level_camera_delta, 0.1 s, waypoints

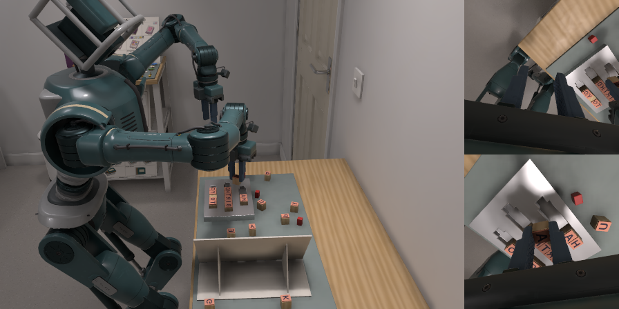R -3 671 1092, 0 100 0, 90 0 -44, 21. L -89 555 1276, 1 100 -1, 58 -1 -81, 36. Base. Camera 751, -1 48 88, 100 3 0

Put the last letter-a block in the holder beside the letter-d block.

R472504513501451500479 L499502519501480500500 B500500500
